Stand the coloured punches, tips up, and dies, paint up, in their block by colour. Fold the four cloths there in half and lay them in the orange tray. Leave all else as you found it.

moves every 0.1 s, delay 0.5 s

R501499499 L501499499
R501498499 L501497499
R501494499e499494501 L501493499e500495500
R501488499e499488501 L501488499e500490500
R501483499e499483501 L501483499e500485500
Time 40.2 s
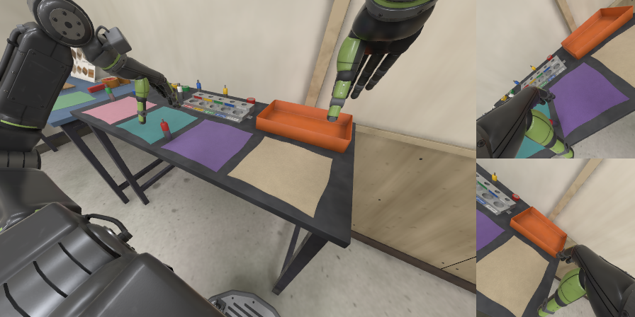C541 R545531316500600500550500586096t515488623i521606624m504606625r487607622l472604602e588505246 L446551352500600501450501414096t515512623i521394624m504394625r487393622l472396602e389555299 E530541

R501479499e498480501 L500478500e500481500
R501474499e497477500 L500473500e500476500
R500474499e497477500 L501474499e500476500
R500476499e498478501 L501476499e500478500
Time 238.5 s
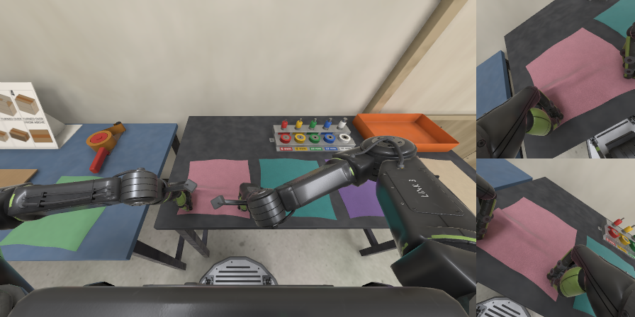C551 R504634300485598490499510600000t514541622i523544624m506548624r489543556l478542551e583573302 L456634298515594471501470405000t513455623i522452625m506448624r490457556l478458551e377572267 E500550

hold
hold
hold
R501495499 L501494499
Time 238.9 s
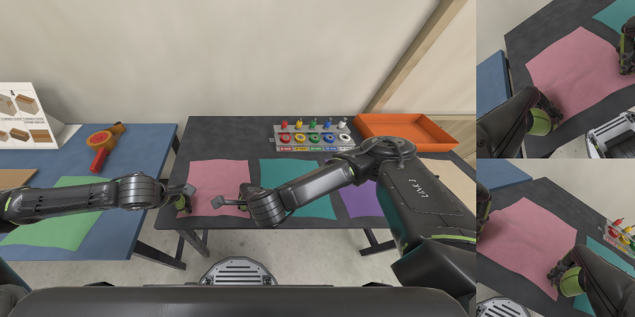C551 R504634300485598490499510600000t514541622i523544624m506548624r489543556l478542551e583573302 L456634296515594471501470405000t513455623i522452625m506448624r490457556l478458551e376572266 E500550

R501490500 L501489500501500500500e499492502
R500487504 L501486505503500500500
R500487508501500500500 L501487510504500500500
R501490512502500500500 L501491515505500500500
R501493516503500500500t503512495i498498498m500495497r500501499l500500499 L501494520507500500500t504487495i499507497m499506497r500499499l500499499
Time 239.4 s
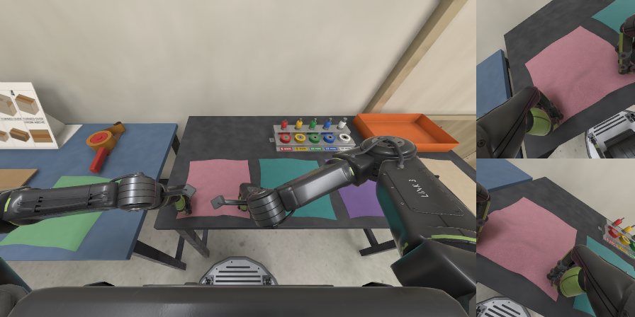C551 R504634300485598490499510600000t514541622i523544624m506548624r489543556l478542551e583573303 L456634296515594470501470405000t513455623i522452625m506448624r490457556l478458551e376572266 E500550

R501496518503500500500t502503499i500502500m500499499r500501498l500501498 L501496522508500500500t502496498i501502499m500501499r500499498l500499498
R501497519503500501500t501497501i500504501m500502501r500500499l500500499 L501497522508500500500t502501500i502499500m500499501r500500499l500500499
R502497520503500501500t501497501r500499502l501499502 L501497522509500500500t501502500r500501502l501501502
R502497520503500500500i500501500r500498504l501498503 L501497522509500500500r500502504l501502503
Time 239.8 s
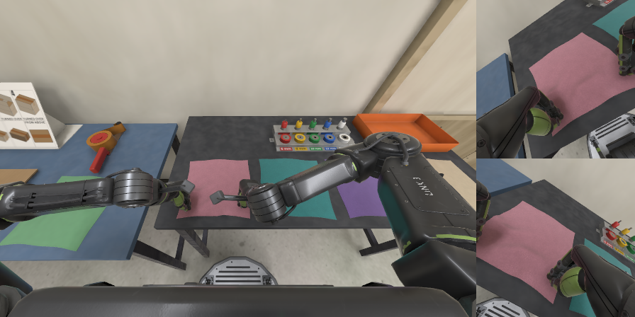C551 R504629303485599491499509600000t514541622i523544624m506548624r489543556l478542551e584569303 L456629299515596474501474403000t513455623i522452625m506448624r490457556l478458551e376569267 E500550

R501497519503500500500r500499504l501499504 L501497522508500500500l501501504
R501497518503500500500t501507497i499496498m500496498r500499503l501499503 L501497521508500500500t501500500r500501503
R501497515t502515494i498492497m499492496r500500501l501500501 L501498517507500500500t501499500l500500502
R501498510502500500500t502517493i497491496m499491495r500500499l500500499 L501498511505500500500
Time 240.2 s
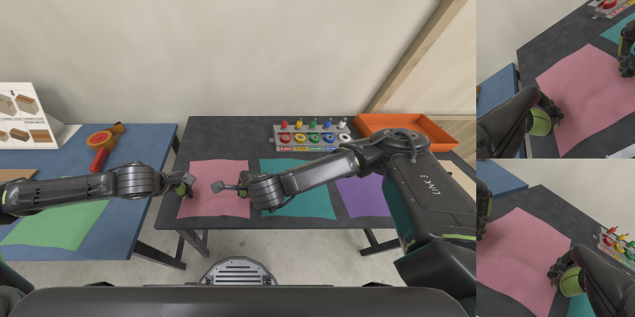C551 R504628311485599495499505600000t515540623i524549625m506550625r490544555l478542550e586567303 L456627309515598485501485401000t514456623i524451625m506447625r490457555l478458550e377570268 E500550

R501498504t501508498i498495499m500496498r500501497l500501498 L501498505m500501499l500501501
Rt500498501i500500501m501501501l500501498
Rt500496501m501502501
Rr500500501l501500501 Lt501499500i499502499
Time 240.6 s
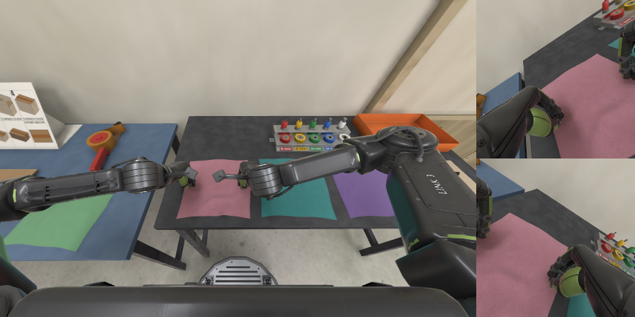C551 R504627319485599499499501600000t515540622i524549624m506549624r490542559l479540554e587566302 L456627319514599497501497400000t514457623i524450625m506447625r490458559l479459554e378571270 E500550

Rt500499500r500499502l501499502
Ri500501500r500499503
Rt501502500m500499500 Lt502500501i500498501
Ri500501500l500500501 Lt501512503i501485504m500506495r500500501
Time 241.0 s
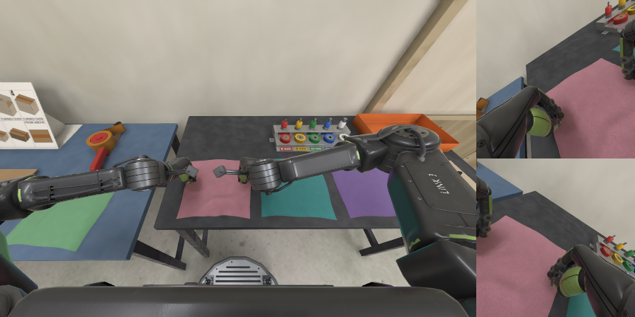C551 R504626322485599500499500600000t515540623i524549625m506548625r490543557l478541552e587566302 L456626322515599500500500400000t514457623i524450625m506447625r490459560l478460555e378571270 E500550

Rt501502500 Lt500531504i499466504m499513475r500500502l501500501
Lt499543502i493452499m500512459l501500502
Lt501539498i493465497m500503459r500500502l500500502
Lt501528496i495479496m501498477r500500502
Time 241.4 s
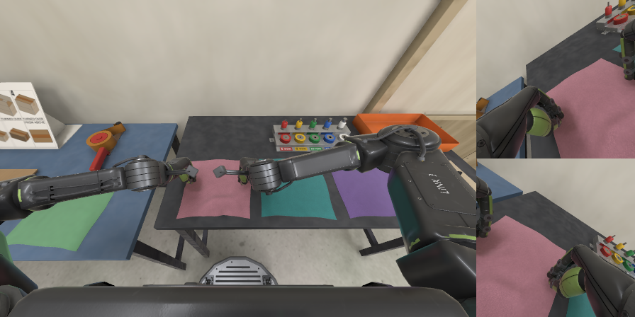C551 R504626321485599500499500600000t514538623i523547624m506549625r490542560l479540554e587566302 L456626322515599500501500400000t514457623i524450625m506447625r490459560l478460555e378571270 E500550

Lt501516496i496489496l500500502
Lt500508498m501498497r500500502
hold
Ll500500501
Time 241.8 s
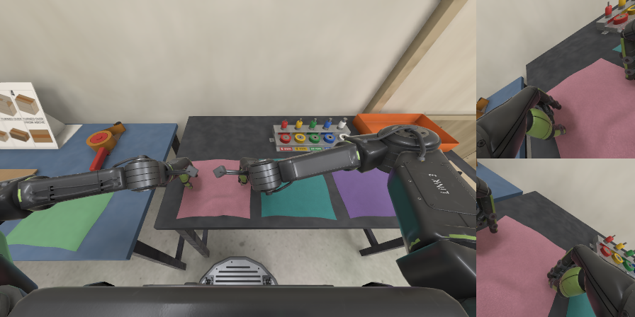C551 R504626321485599500499500600000t514538624i523546624m506549625r490542560l478541554e587566302 L456627322515599500501500400040t514491627i521410628m505461591r490459562l479460556e378571270 E500550

Rt501499500i501505501m500500499 Lr500501501
Rt501488503i503521505m499493489r500499501 Li500496499l500501501
Rt500470503i498542504m498488471r500500502l500500501 Lr500501501
Rt500459501i494551500m500494458r500500502l500500502
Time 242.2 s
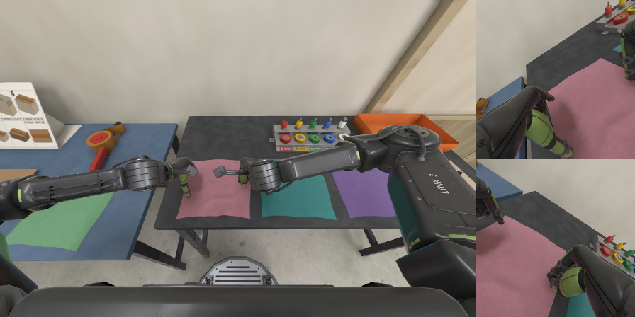C551 R504626321485599500499500600000t514538624i523546624m506549625r490542560l478541554e587566302 L456627322515599500501500400070t515512623i516398625m506457576r490459564l478460558e378571270 E500550

Rt500462497i493535497m501501465r500500502l500500503
Ri495520496m501506479r500500502l500500502
Rt500489497i496511496m501504492r500500502l500500502
Rr500500502
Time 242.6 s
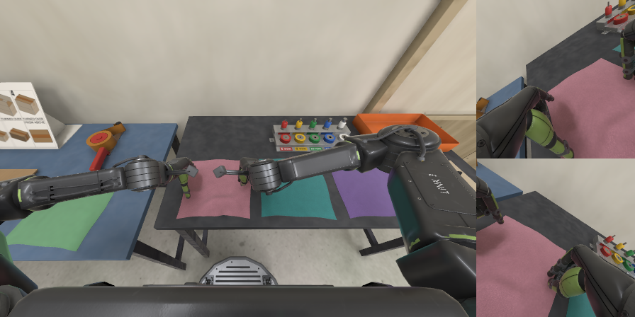C551 R504626321485599500499500600011t515526626i525565629m505541612r490541561l478541555e587566302 L456626322515599500501500400072t515513623i515395624m507457575r490460565l478461560e378571270 E500550

Rr500500502
Rl501499501
Ri500504499r500499501
Rr500499501
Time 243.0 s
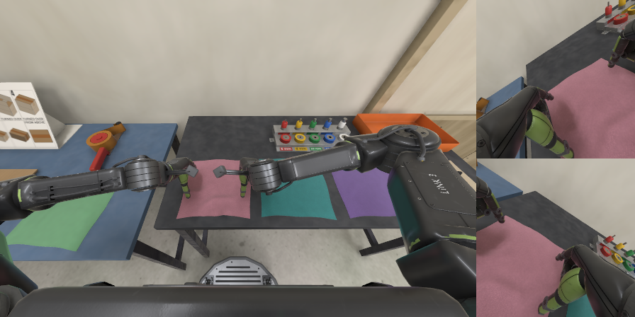C551 R504626321485599500499500600068t515489624i517601625m506543575r490541563l478540557e587566302 L456626322515599500501500400072t515513623i515394624m507457575r490460566l478461560e378571270 E500550

Rl500499501
hold
hold
R501500499t500517502i500489502 L501500499t500488502i500511502
R500502499 L501501499
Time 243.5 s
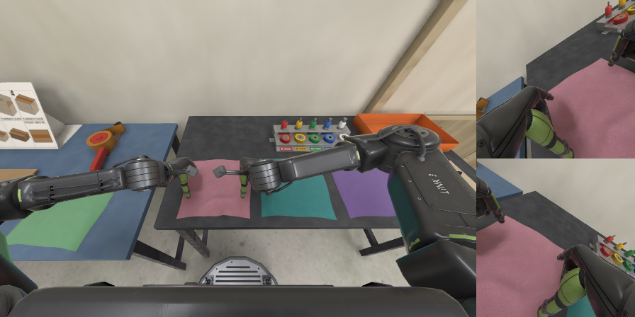C551 R504626321485599500499500600070t515488623i515603624m506543575r490541565l479540559e587566302 L456627322515599500501500400072t515513623i515394624m507457575r490460566l478461560e378571270 E500550

R500503499t500514501i500485501 L501503499t500486501i500515501
R501503499t500502500i500495500m500500499l501500499 L501503499t500499500i500502500m500500499
R501503499t500501500l501500500 L501503499t500493501i500508501m500500498r500500499l501500499
R501504499t500504500i500498500 L501503499t500497500i500503500m499500500r500500501l501500500
R500504499t500514499i500489500m500500498r500500498l500501498 L501504499t500498499i500503499
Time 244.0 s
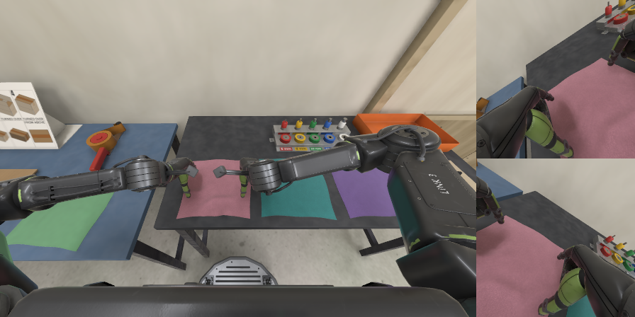C551 R504627322485599500499500600055t515500625i515596626m506543575r490540566l478539560e587566302 L456627322515599500501500400059t515504625i516403626m507457575r490460566l478461560e378571270 E500550

R501504499t500501500i500498500m500500501r499500500l500501500 L501504499t500501499m500500501r500500501
R501503499t501509500i501490500m500500499r500500498l500500499 L501503499
R501503499t500493500i500505500m500500501r500500501l500500501 L501503499t500498500
R500504499 L500503499
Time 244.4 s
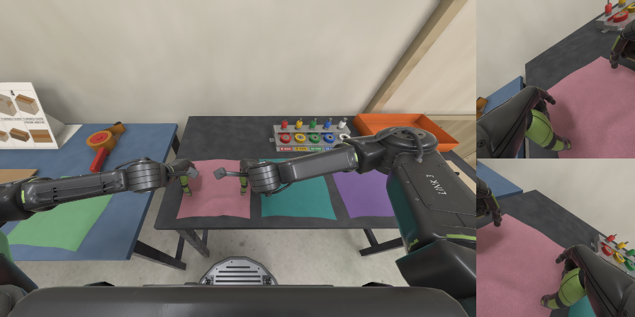C551 R504629321485599500499500600047t515505625i515591626m506544574r490540566l479539560e587567302 L456629322514599500501500400047t515496625i516412626m506456573r490460565l479461559e379572270 E500550

R501504499m500500501 L500503499e500498501
R501502500 L500502499
R501501500 L501501500
L501501499
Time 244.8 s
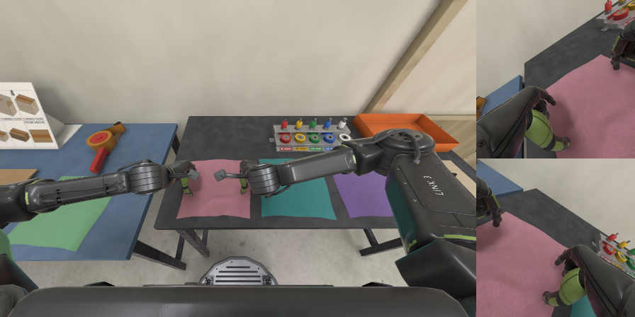C551 R504631321485599500499500600035t515513625i516582626m506544573r490540565l479539559e587568302 L456631322514599500500500400048t515497624i516411625m506456574r490460566l479461560e379573270 E500550

hold
hold
hold
hold
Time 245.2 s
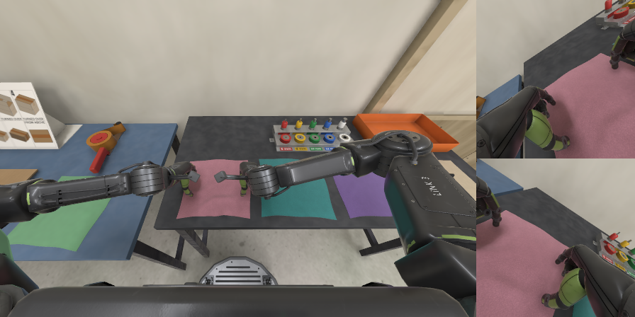C551 R504632322485599500499500600046t515505625i515589626m506544574r490540566l479539559e586569302 L456632322514599500500500400046t515495624i516411625m506456574r490460566l479461560e379573270 E500550

hold
R500499498
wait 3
R501500499 L501500499
R502501499 L501501499
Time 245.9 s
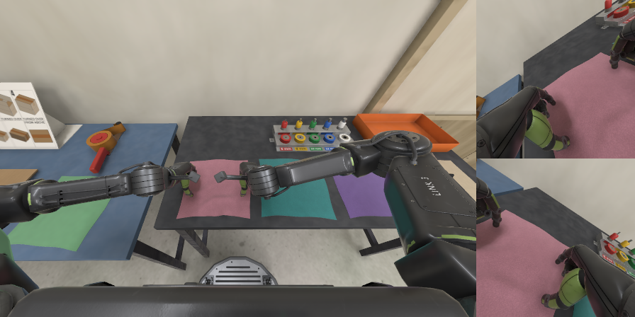C551 R504632321485599500499500600046t515505625i515589626m506544574r490540566l479539559e586569302 L456633322514599500500500400046t515495624i516411625m506456574r490460566l479461560e379573270 E500550

R502502500 L501502499501500499500
R501502500
R501502499501500500500 L501501499
R501501499 L501501499
R501500499 L501501499
Rt500504500i500498500
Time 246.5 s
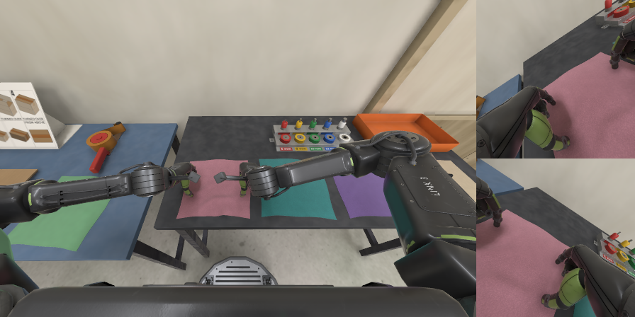C551 R504633321485599500499500600046t515505625i515589626m506544574r490540566l479539559e586570302 L456633322515599500500500400046t515495624i516411625m506456574r490460566l479461560e379574270 E500550

Rt500509500i500492500m500500498r500500498l500500498
Rt500514500i500487500m500500497r500500497l501500497
Rt500512500i500491500m500500497 Lt500495500i500508501
Rt500511499i500492499m500500497r500500497l501501497 Lt500489500i500513501
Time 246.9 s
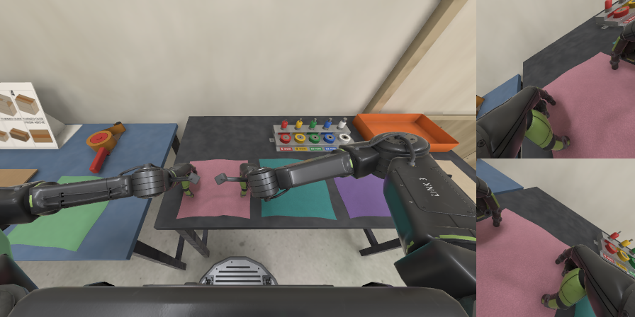C551 R504634322486599501499499600046t515505625i515589626m506544574r490540566l479539559e586570302 L456634322515599501501501400046t515495624i516411625m506456574r490460566l479461560e379574269 E500550

Rt500511499i500493499m500500497r500500497 Lt500489500
Rt500510499i500493499m500500497l500500498 Lt500489500i500504500
Rt500509499i500495499m500500497r500500497l500500498 Lt500498500i500503499
Rt500508499i500497499m500500497l500500498 Lt500494500i500508499m500500497r500500498l500499498
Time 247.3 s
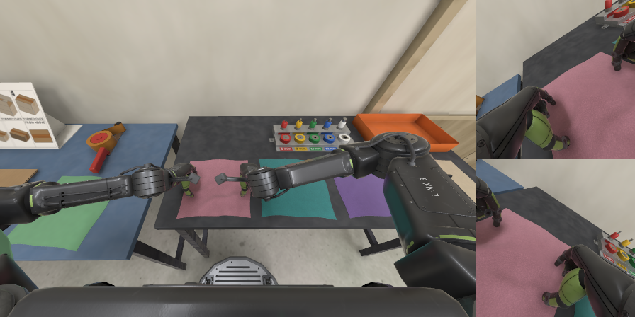C551 R504634322485599500499500600034t515513625i515579626m506544571r490540563l479539557e586570302 L456634322515599501500500400045t515495624i516413625m506456574r490460566l479461560e379574270 E500550

Rt500505500i500499500m500500497r500501498l500501498 Lt500494500i500508499r500500497l500500497
Rt500495501i500506501m500500506r500500506l500499506 Lt500492499i500507499m500500497
Rt500493501m500499508r500500507 Lt500491499i500505499m500500497r500500497l500500497
Rt499493501 Lt500499500i500499501m500500503r500500502l500500502
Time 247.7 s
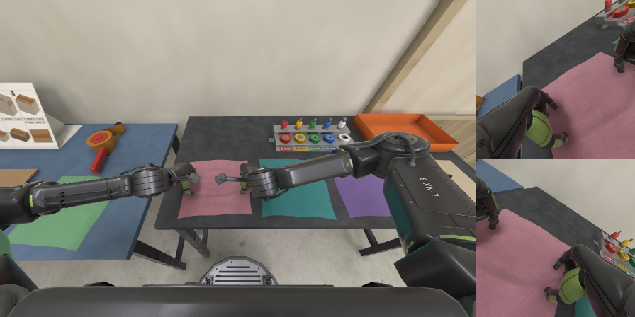C551 R504634322486599500499500600022t515521624i515571625m506544568r490540560l479540554e586570302 L456634322515599500500500400034t515488625i515423626m506456574r490460566l479461560e379574270 E500550

Rt499493500m500501503r500500502 Lt499497500i499493501m500500502l500500502
Rt499493500m500501501r500500501 Lr500500502l500500502
Lt499495500m500500502r500500501l500500502
R501499499t499495500 L501499499500500500500i500498500l500500501
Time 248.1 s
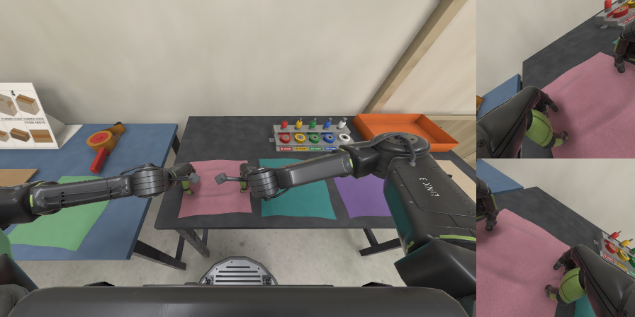C551 R504634322485599501499499600023t516521624i515574625m506543571r490540564l479539558e586570302 L456634322515599500500500400026t516485624i516431624m506456571r490460563l479461557e379574270 E500550

Lt499495500m500500501
Lt499495500
Lt500496500
Rt500499500
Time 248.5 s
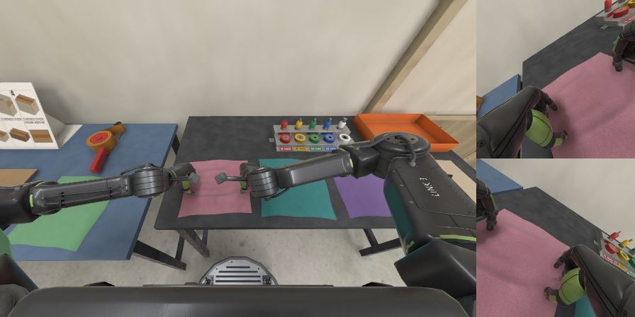C551 R504634322485599501499499600028t515517624i515576625m506544574r490540566l478539559e586570302 L456634322515599500500500400030t515485624i515425625m506457573r491460565l479461559e379574270 E500550

Rt499500500
Rt500501500 Lt500497499
Rt500502500
R500499499499500500500 Lt500498499
R500499499498500500500t500503500 L500500499499500500500
R500500499498500501500 L500500499497500501500t500501500
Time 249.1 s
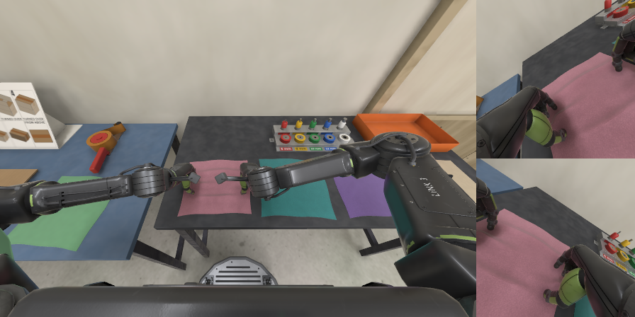C551 R505634322486599501499499600031t515514624i515576625m506544574r490540566l478539559e587570302 L456634322516599500500500400026t515482625i515424625m506457574r491460566l479461559e379574270 E500550

R501500499498500501500 L500500499497500501500t500502500
R501500499498500500500 Lt500503501
L500501499499500500500
hold
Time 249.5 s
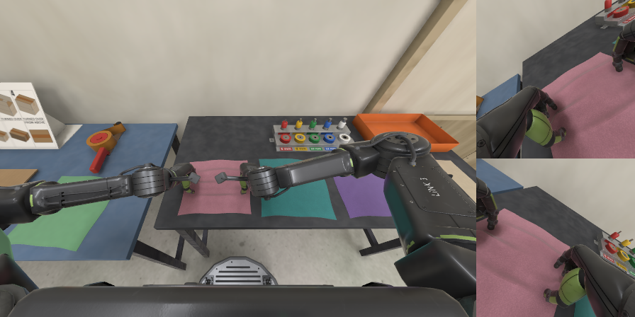C551 R504634322486599499499501600029t515516624i515576625m506544574r490540566l478539559e586570302 L456634322516599500500500400024t515479624i515424625m506457574r491460566l479461559e379574270 E500550

hold
R501501499t500508500i500492500 Lt500494500i500508500
Rt500503500i500497500 L501501498i500510500
R501501498t501507499i501493499m500500498r500500498l501500498 Lt500494500i500505500
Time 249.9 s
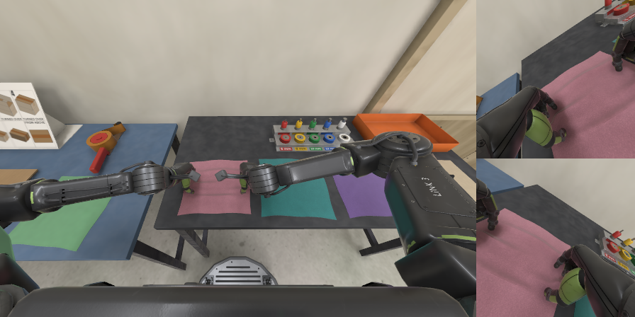C551 R504634322485599497499503600028t515517624i515576625m506544574r490540566l478539559e587569302 L456634322515599497500497400027t515482624i515424625m506457574r491460566l479461559e379573270 E500550

Rt501509498i501488498m500500497r500500497 Lt500495500i500501500
Rm500500497l501500497 Lt500498499i500505499
Rt500507499m500500497r500500497 Lt500495498i501510498m500500499r500500499l500500499
Rt500505499i500494499m500500497r500500497l501500497 Lt501491498i502515497m500500497r500500497l501500497
Ri500495499m500500497r500500497
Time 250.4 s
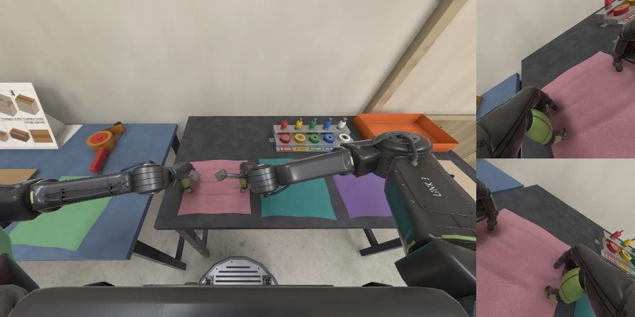C551 R504634322485599497499503600023t515521624i515575625m506544574r490540566l478539559e587569302 L456634322515599497501497400021t515478625i515427626m506457574r491460566l479461559e379573270 E500550

Rt500503500i500495499m500500497r500500497l500500498 Lm500500497r500500497l501499497
R501500498t500503500i500496499m500500497r500500497l500500498 L501499498t500496499i500504499m500500497r500500497l501499497
Rt500503500i500497500m500500497l500500498 L501499498i500503500m500500497
R501500498t500503500i500497500m500500497r500501498l500501498 L500500498m500500497r499500497l500500498
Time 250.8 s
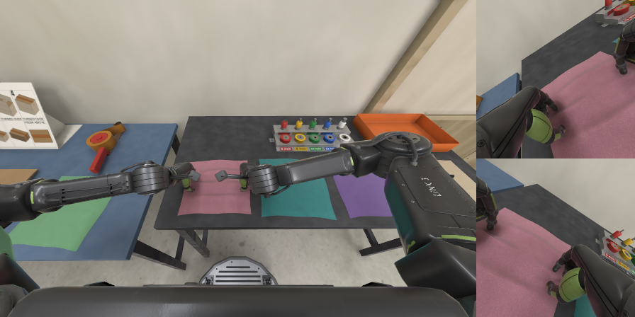C551 R504634322485599497499503600009t516530623i516565624m506544570r490540562l479539556e587570302 L456634322515599497501497400014t515473623i515431625m506457573r491460565l478461559e379573270 E500550

R501500497 L500500498t499500501i499500501m500500497r499500497l500500498
Rt500501500i500499500m500501498 L501500497t499502501i499499501m500500497r500499498
R501501497t500499501i500500501m500501500r499502500l500501500 Lt499503501i499498501m500499498r500498499l500499499
Rt500497501i500501501m500500502r499501501l500501501 L500501497t500502501m500499501r500498501l500499501
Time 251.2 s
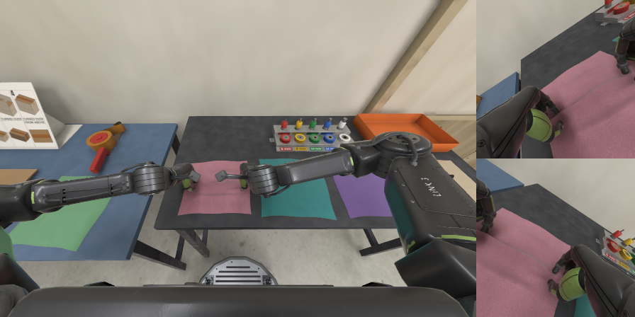C551 R504634321485599497499503600003t516534622i516560623m507544566r491540559l479539553e587570302 L456634321515599497500496400002t516466622i517441623m507457569r491460561l479460555e379574270 E500550

Rt499497501i499502501m500500504r499501502l500500502 L500501497t500507501i499492501m500500508r500500507l500501506
Ri499501501m500499505r500499503l500499503 Lt500506501i499491501
Rm500500504r500499504l500499503 Li499491502
Rm500500504l501499503 Lt500504501i499491502l500500502
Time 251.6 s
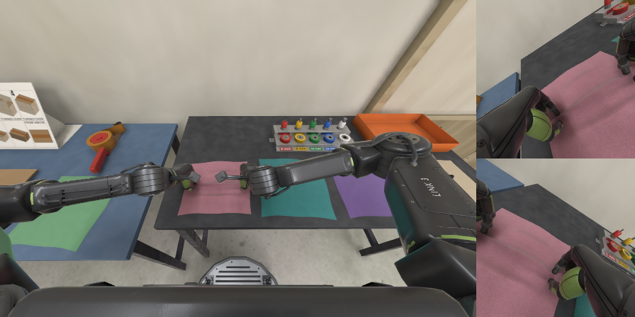C551 R504634321485599497499503600002t516535623i516560624m507544563r491541557l479540552e587570302 L456634321515599497500497400002t515466623i516441624m507457566r490460558l479460553e379574270 E500550

Ri500501500r500500503 Li498491502m499500501r500500501
R501499500500500500500m500500503l501500502 L501499500500500500500t500503501i498490502
hold
Rr500500501l500500501 L500500500t500501500i498490501
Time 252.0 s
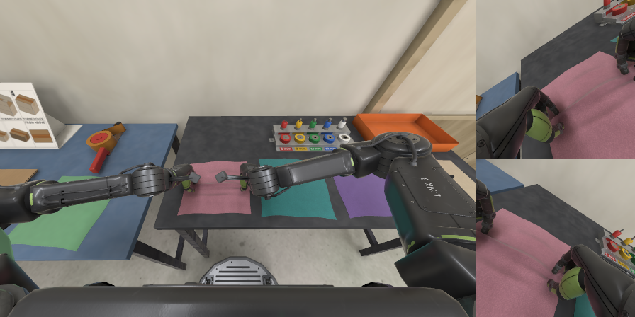C551 R504634321485599497499503600005t515533624i516561625m507544568r490541560l478540554e587570302 L456634320515599497500497400008t515470624i516438624m507457573r491459564l479461558e379574270 E500550

Lt500499500i498491501
hold
R500500499t500503500i500497500 Lt500493500i500502501
Rt501508498i501492498m500500498r500500498l500500498 Li500504500
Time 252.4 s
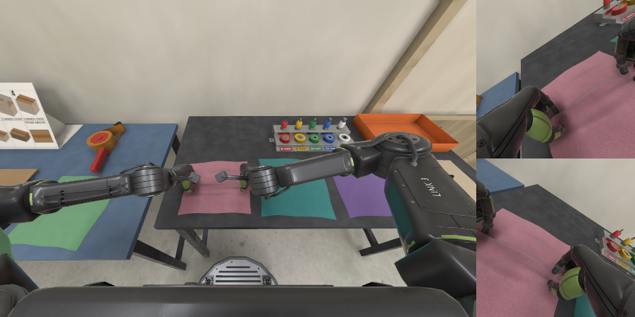C551 R504634321485599497499503600005t515532624i516562625m507544571r490541563l479540557e587570302 L457634320515599497500497400013t515474625i515435625m506457574r490459566l478461559e379574270 E500550

Rt501509498i501491498m500500497r500500497 L500501500t500494499i501505500
R501501499l501501498 L500502499500499501500t500494500i501506500
Rt500505499i501496499m500500497r500500497l501501498 Lt500495500
R501500499i501496499m500500497l501501498 Li500506500
Rt500505499m500500497r500501497l500500498 Lt500495500i500503499
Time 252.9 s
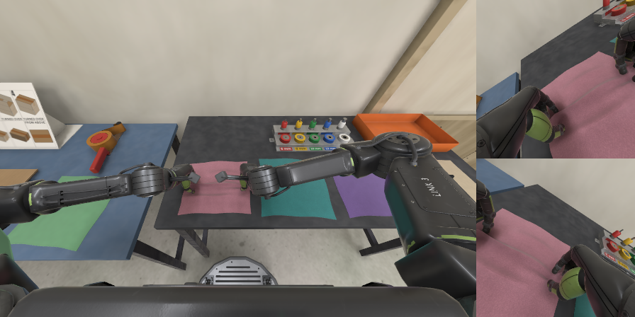C551 R504634321485599497499503600002t515535623i516560625m507544572r490541564l479539558e587570302 L456634320516599497500497400008t515469625i515435626m506457574r490459566l479461559e379574270 E500550

Rm500500497l500500498 Lt500495500
Rt500505498i500495498m500500497r500501497l500500498 Lt500495500
Rt500506498l500501498 Lt500494499
Rm500501498r500501498 Lt500495500
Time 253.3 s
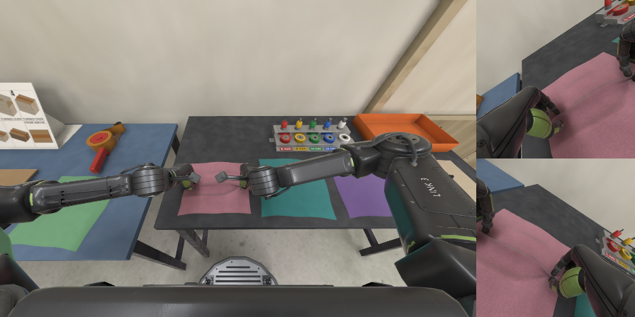C551 R504634321485599497499503600000t516539623i517555624m507544568r490541560l479540555e587570302 L456634321515599498501498400001t515463625i516438627m506457574r490459566l479461559e379574270 E500550

Rl500501499 Lt500496500
Lt500497500
Lt500497498i500507498
Lt500492497i501513497m500500497r500500497l500500498
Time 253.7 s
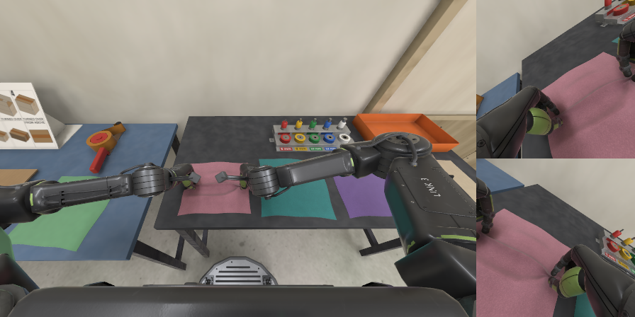C551 R504634321485599497499503600000t516539623i516555624m507544564r490542557l478541552e587570302 L456634321515599498501498400000t515458625i516438626m506456574r490459566l479461559e379574270 E500550

Lt501491496i502515496l501500497
Lm501500497
Lm501500497r499500497l501499497
Li502512496m500500497
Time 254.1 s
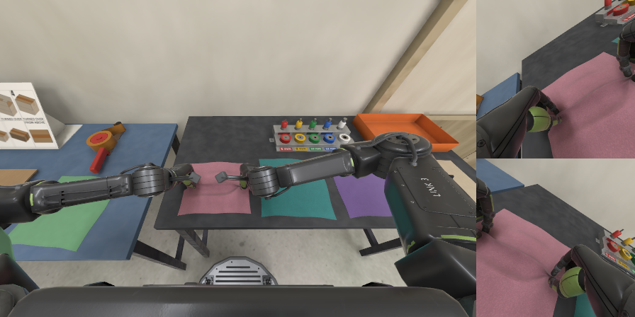C551 R504634321485599497499503600000t516539623i516555624m507545563r490542556l478542551e587570302 L456634321515599498501498400000t515454625i516438626m506456574r490459566l479461559e379574270 E500550

Lm500500497r500500497l500500498
Lm500500497r500499497l500500498
Lm500500497l500500498
Lm500500497r500499497l500499498
R501499499 L501501497m500500497l500499498
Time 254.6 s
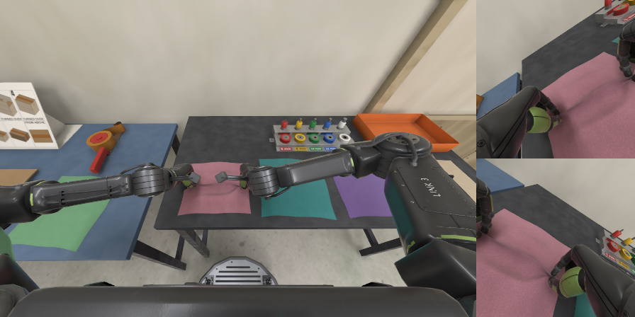C551 R504634321485599497499503600000t516539623i516555624m507545563r490543556l478542551e587570302 L456634321515599498501498400000t515455624i516441626m507456570r490459562l479460556e379574270 E500550

R501498499 L501500497r500499498
R501496499 L501498497m500499498l500499499
R500494499 L500496498r499499499l500499499
R500493499 L500493499
